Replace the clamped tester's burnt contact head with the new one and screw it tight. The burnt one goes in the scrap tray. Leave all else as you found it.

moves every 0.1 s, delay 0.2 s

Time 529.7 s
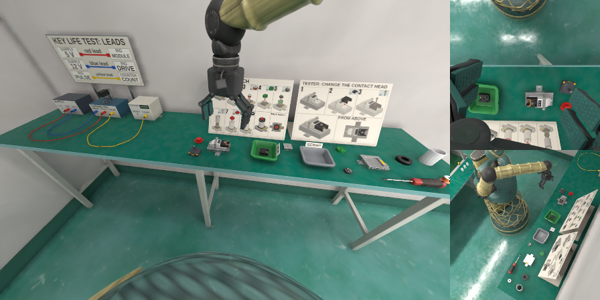C541 R504559352500600500410500543112e586466270 E525541

hold
E490500
E464500
E432500
E406499
E399499
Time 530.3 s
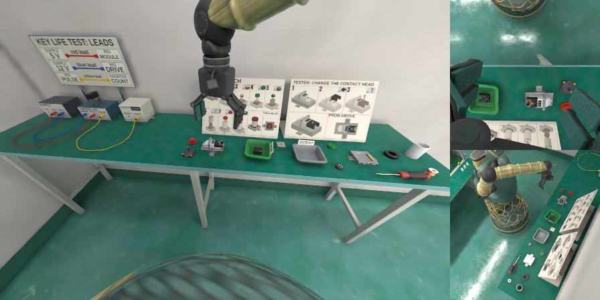C541 R489559351500600500405500531112e580466280 E518541

E413499
E444500
hold
hold
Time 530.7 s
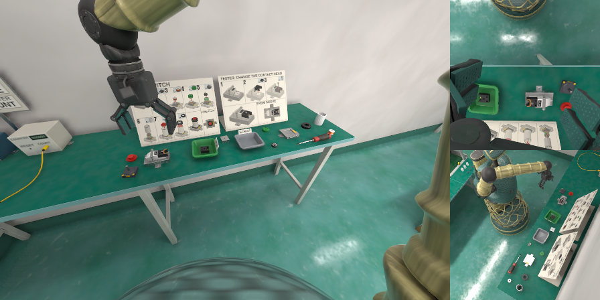C541 R445559337500600500400500494112e556466305 E496541

hold
hold
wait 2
R511502506500502500460
R524504512500505500460
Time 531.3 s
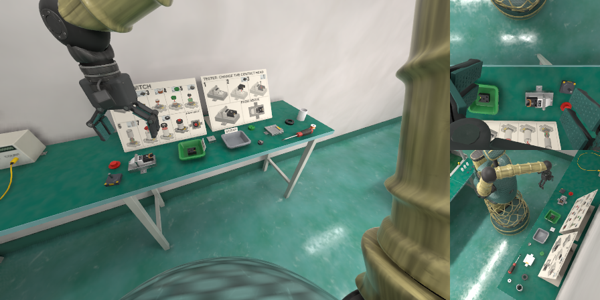C541 R441559334500600500401500490112e553466306 E494541

R537506518500508500460e529500501
R545509523500510500462e535501501
R552510527500511500500e539502499
R556510529500512500500e541503498
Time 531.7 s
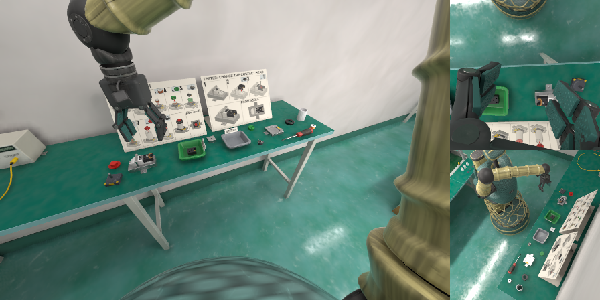C541 R453561340500600500400500499065e564466306 E494541

R557511529500512500500e540504497
R557511530500512499500e538504496
R557510530500513499500e536505496
R557510529500513499500e536506495
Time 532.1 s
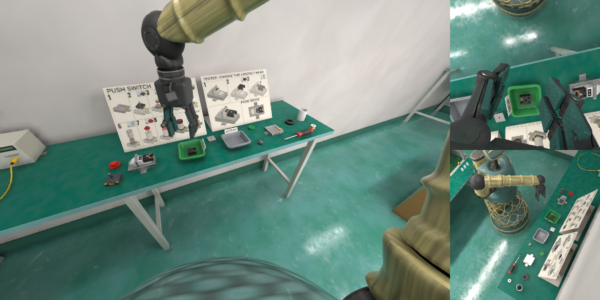C541 R480567355499600500402499519054e583468305 E494541

R557511530501512499500e534508495
R557511530501512499500e532509496
R557511530500513499500e531509496
R557511530500513499500e529509496
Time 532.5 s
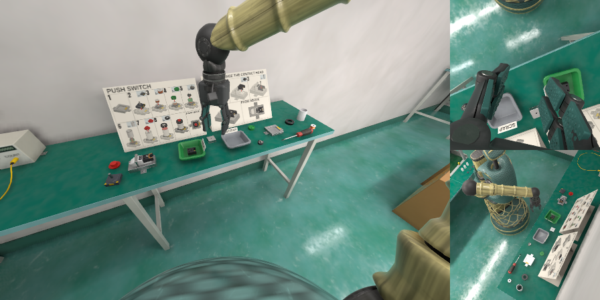C541 R502571366499600500406499535054e599471303 E494541

R557511530500512499500e527510496
R557510530501512499500e526511497
R557510531501512499500e524511497
R557510531501512499500e522511498
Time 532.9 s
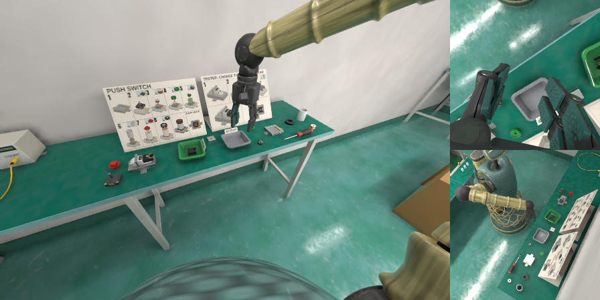C541 R527576379499600499415499552054e612477302 E494541

R557510531500513499500e520512500
R557510530500513499500e519513501
R557510530501513499500e517513502
R557510531501512498500e516513503
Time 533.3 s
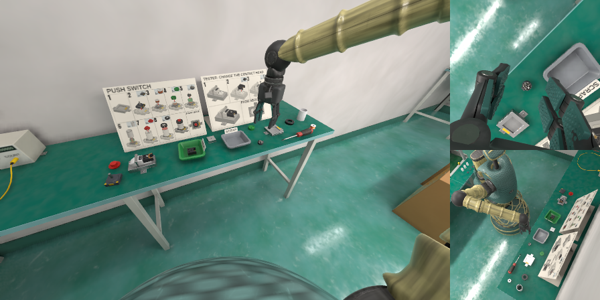C541 R553581393499600499426500567054e622483302 E494541

R557510531501512498500e514514505
R556511531501513499500e512514506
R557510531501513499500e511515508
R557510530500512499500e510515510
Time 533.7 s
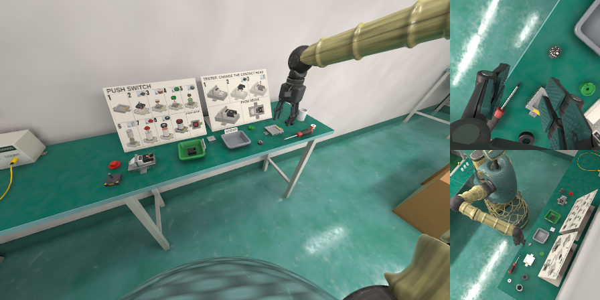C541 R578586406499600500440500580054e629489304 E494541

R553510528500511499500e508515511
R547508526501510499500e506514510
R536505520501508499500e503511509
R525503514501506499500e501507507
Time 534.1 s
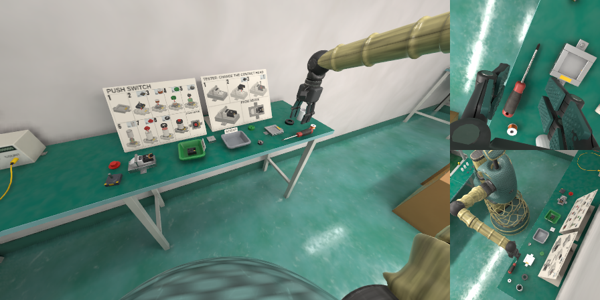C541 R602591418499600499455500589054e634497308 E494541

R512501508e500503504
R503499503501501499500
hold
hold
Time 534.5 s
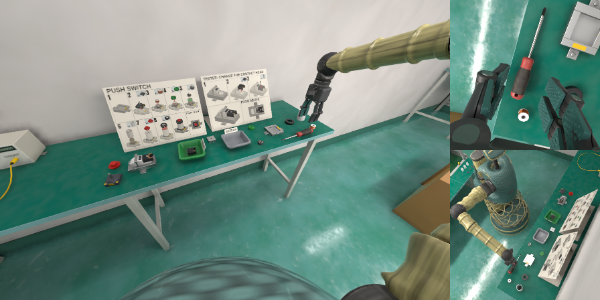C541 R611592423499600500462500592054e634499310 E494541

hold
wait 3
R499499500
hold
hold
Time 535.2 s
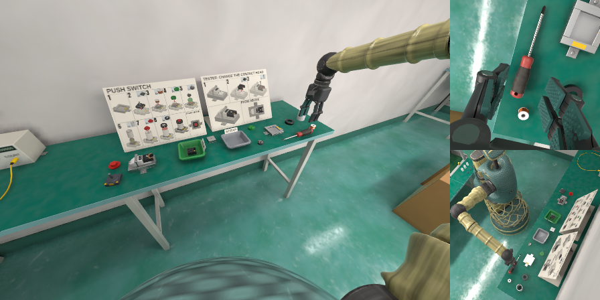C541 R611592423500600500462500592054e634498310 E494541

R503508501
R507519503
R512530504500501500500e505514509
R513535504e507517510
R509533503e505515510
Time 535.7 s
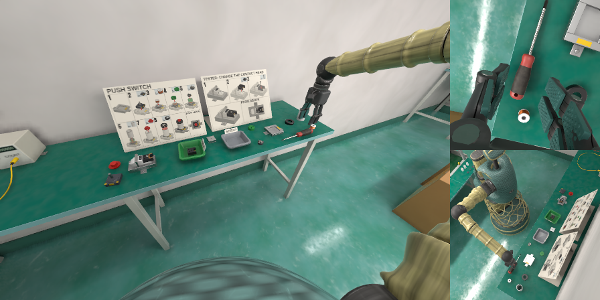C541 R614599424500600500462500593054e635502312 E494541

R504528502e503511508
R501525500e502510507
R500523499e501509507
R500517499
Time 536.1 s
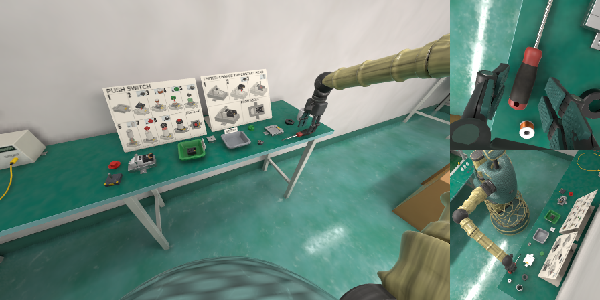C541 R617613425500600500463500593054e637507316 E494541

R499509500
R499502500
hold
R500500500500500500460
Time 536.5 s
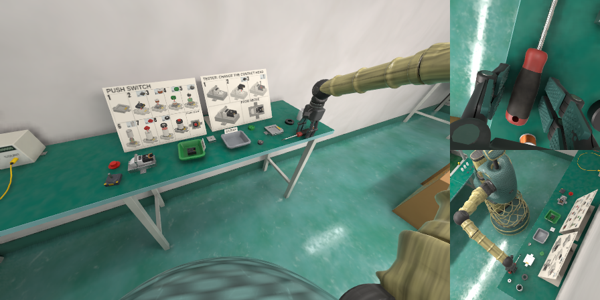C541 R617618425500600500463500593054e637509318 E494541

R500500499500500500460
R499499499500500500460
R499499500500500500460
R499499500
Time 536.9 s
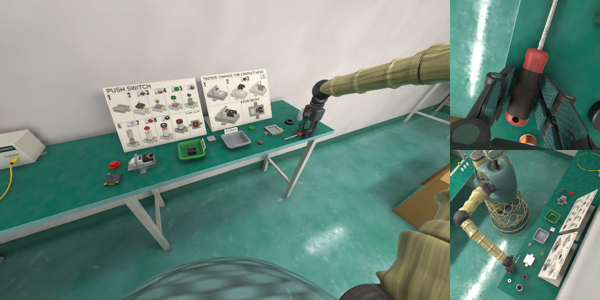C541 R617618425500600500463500593032e637509318 E494541

hold
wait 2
R499487500
R498473500
R493460498500500499500e497484489
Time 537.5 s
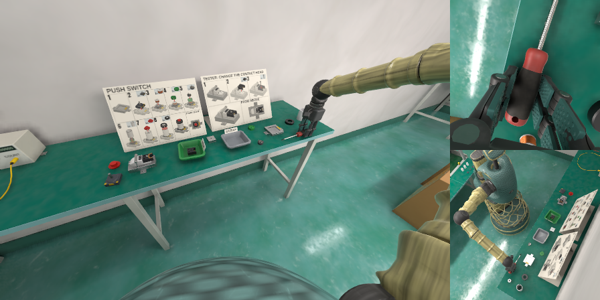C541 R617618425500600500463500593032e636508317 E494541

R483455495500500498500e493480488
R466462491501500497500e483474490
R449474487501500496500e473470494
R440484485502500495500e467470498
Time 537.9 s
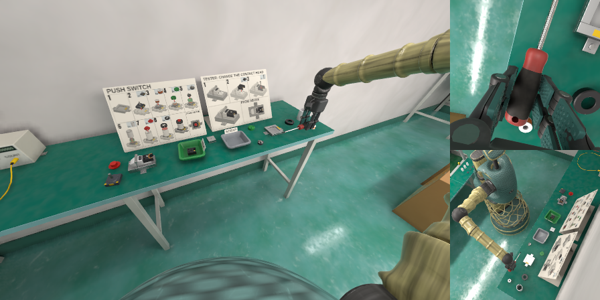C541 R612601424502600501463499593032e632499312 E494541

R439489484502500495500e464472500
R439493484502500495500e461474502
R439493484502500495500e459476503
R438493484502500495500e456478502
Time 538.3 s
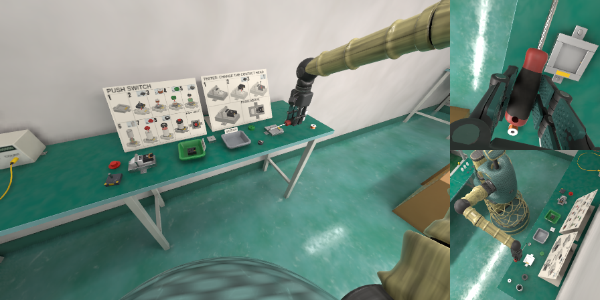C541 R586595418510599504463500593032e617486312 E494541

R439492484502500495500e454479502
R439492484502500495500e452481502
R439492485502500495500e450483501
R439493485502500495500e449485500
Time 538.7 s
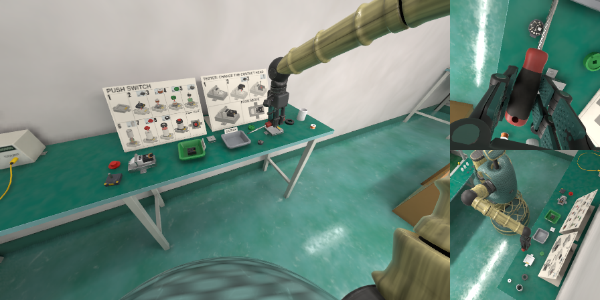C541 R559592411518598508463500593032e596477313 E494541

R438493484502500495500e448487499
R439493484502500495500e447489498
R439493485502499495500e447492497
R439492485502499495500e447494496
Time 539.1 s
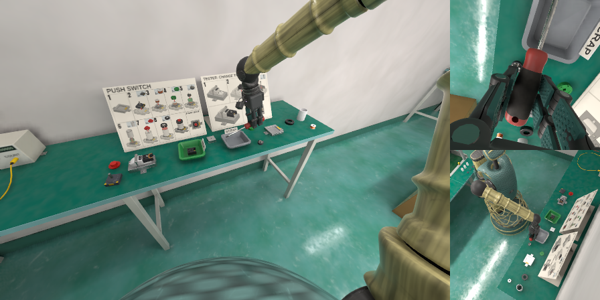C541 R532589404527596511463500593032e572470313 E494541

R439493485502500495500e446496495
R439493484502500495500e446498494
R439493484502500495500e447501492
R438493485502500495500e448503491
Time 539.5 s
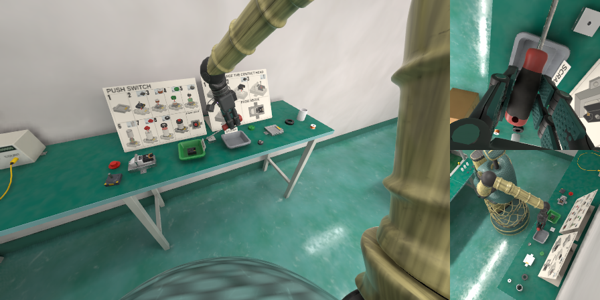C541 R505587397535593514462500593032e548469310 E494541

R439493485502500495500e448506491
R439493485502500495500e450508492
R441496485502500495500e463513503
R452507487502500496500e473516510
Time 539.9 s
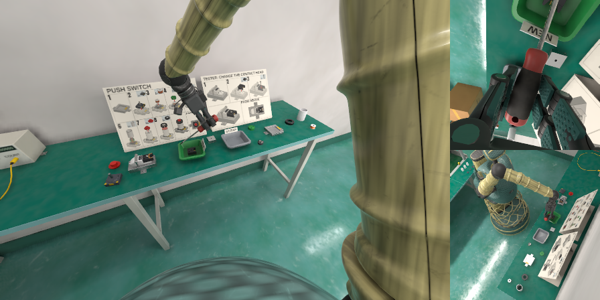C541 R479584390542589517462500593032e525471307 E494541

R466520491e482518516
R479527493e493518521
R488529496500499500500e494516517
R493525497e492512510
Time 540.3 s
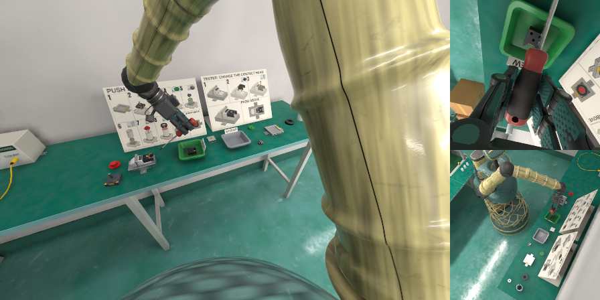C541 R459588385547587519463500593032e516479313 E494541

R493518497e493508506
R492509496e497505506
R491502496500500501500e502505507
R491495496499500503500e510503508
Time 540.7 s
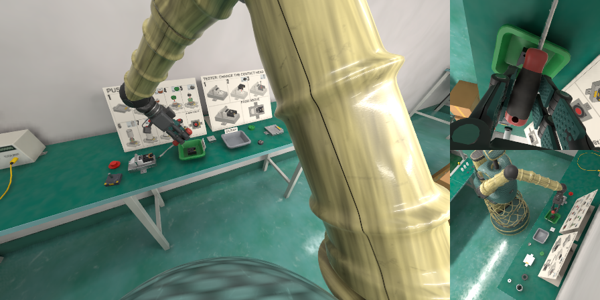C541 R456598384547586519462500592032e513483317 E494541

R491490496498500505500e516501509
R488486495497500507500e519498508
R487485493496500509500
R485483493495500510500
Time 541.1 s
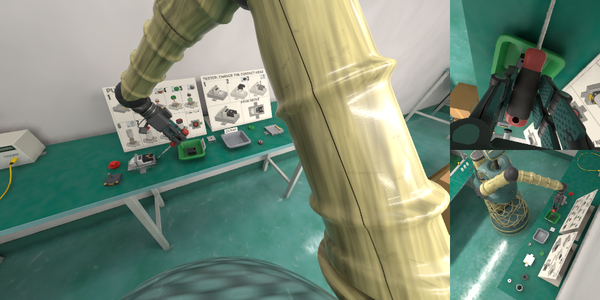C541 R452595383544588518462499593032e517483320 E494541

R483482493495500511500
R481483493495500511500
R480484492496500511500
R480486491496500511500
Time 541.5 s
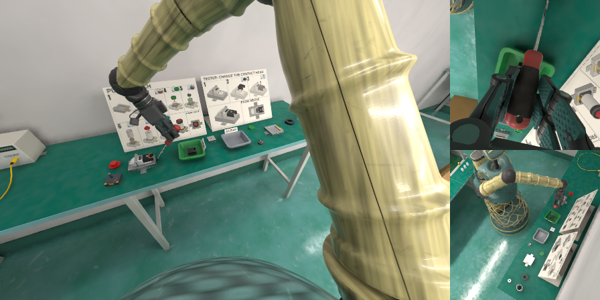C541 R445588380531594513462500593031e524482321 E494541

R480488491496500511500
R480491492495500511500
R479492492495500511500
R479494492496500510500
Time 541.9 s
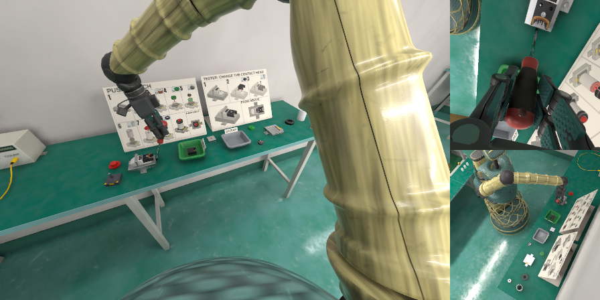C541 R437582376517598507462500592031e528482322 E494541

R481496492496500509500
R484498492497500508500
R488497494498500506500
R493488497498500504500
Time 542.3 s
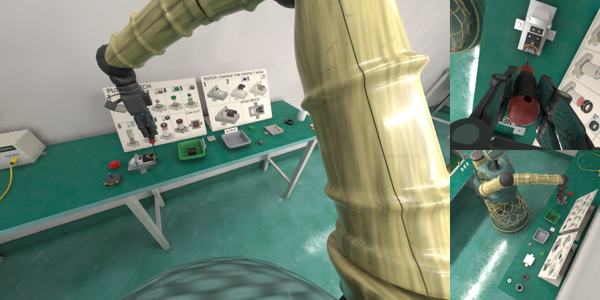C541 R428580373504600501462500592031e530483324 E494541

R498478499e505496498
R501469500e506493495
R499467500e502493493
R488476495500501499500e491497493
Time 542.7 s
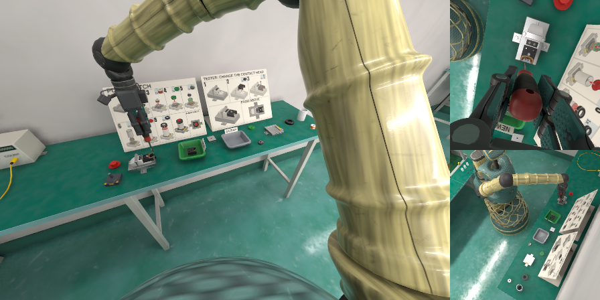C541 R426574372499600499462500592031e532481323 E494541

R478489491e481501494
R480500492e483502496
R490505496e491502499
R498504499501501501500e498501501
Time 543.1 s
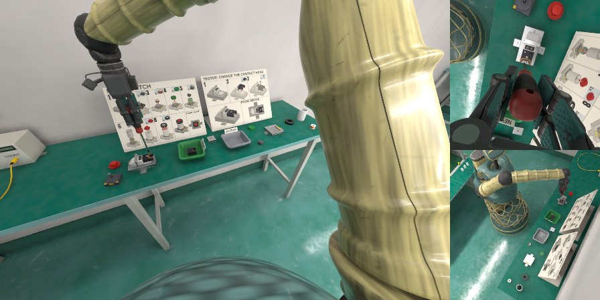C541 R420565369500600499463501593031e527481321 E494541

hold
R500499499500500500500
hold
R500500500
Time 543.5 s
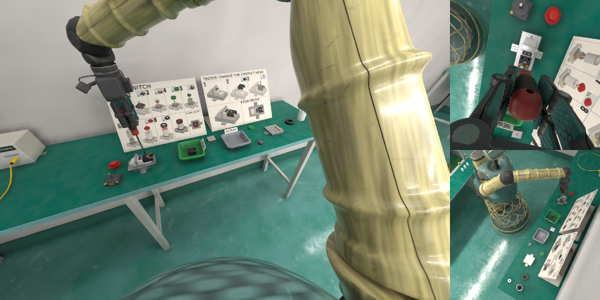C541 R419566369500600500464500593031e526481321 E494541

R501503501
R501505502
R501505501
R500505500
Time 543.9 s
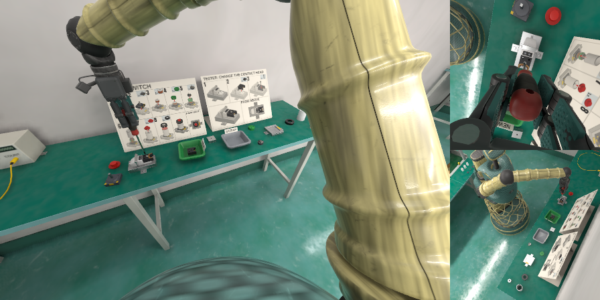C541 R419568369500600500463500593031e526481321 E494541

R500507500
R500508500500499499500
R500506500500492499500
R500503499500483500500e506507511
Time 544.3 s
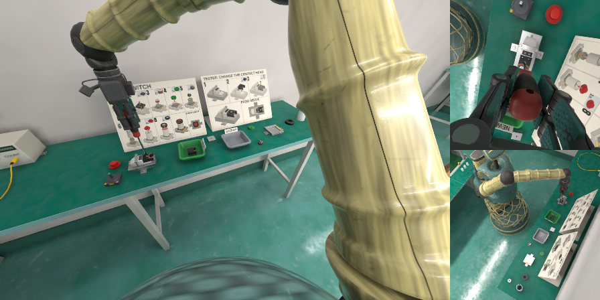C541 R419570369500600500463500593031e525482322 E494541

R499503499500466500500
R499504499500452500500e514520525
R499504499499446500500e516524529
R499504499499444500500e516525529
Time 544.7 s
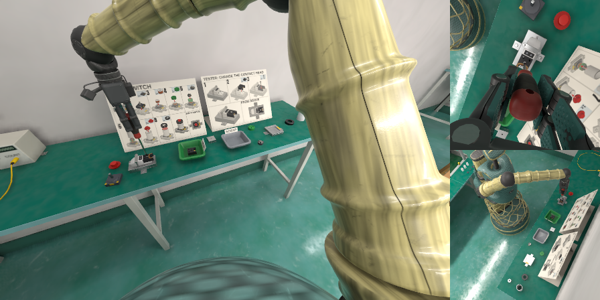C541 R419570369501600501432499573031e529487328 E494541

R499504499499444500500e514525527
R500504499499444500500e513526525
R500504499498444501500e512527524
R500504500498444501500e511528523
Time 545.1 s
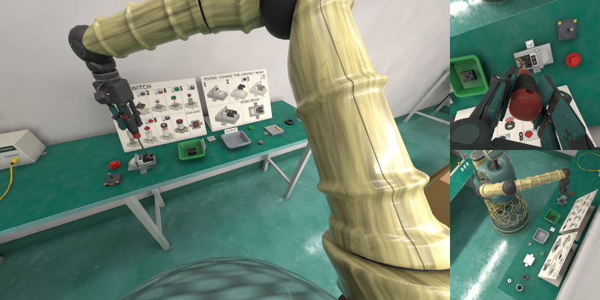C541 R419570369500600502401500488031e535496338 E494541

R499504500498444501500e508528522
R499504500499444501500e507527521
R499504499499445501500e505527519
R499504500498447501500e504527517
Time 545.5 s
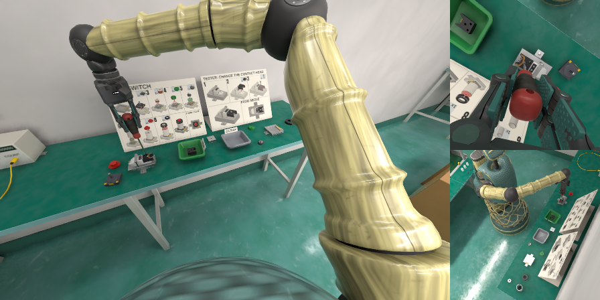C541 R419570369500600501434500425031e537506347 E494541

R499504500498447501500e503526516
R499504500498447500500e502525515
R499504499498447500500e500524513
R499504500498447500500e500524512
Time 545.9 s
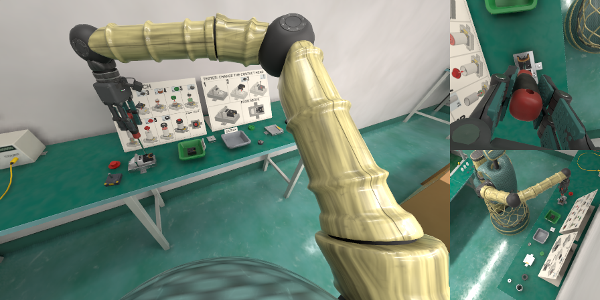C541 R419570369500600500509500400031e538516352 E494541

R500504500498446500500e500523511
R500504500498446500500e499520509
R499504499499447500500e498520508
R499504499499447500500e498520508
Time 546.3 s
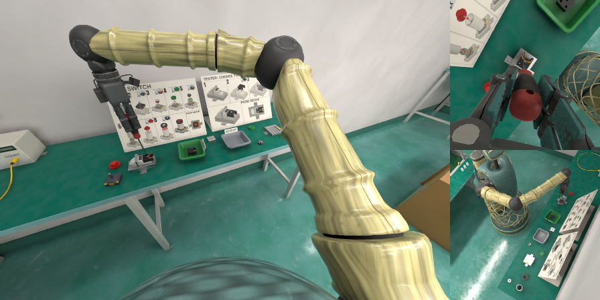C541 R419570369501600499578499437031e537524356 E494541

R499504500499447500500e498517507
R499504500499447501500e499517507
R499504500499447501500e500518507
R499504500499446501500e500518507
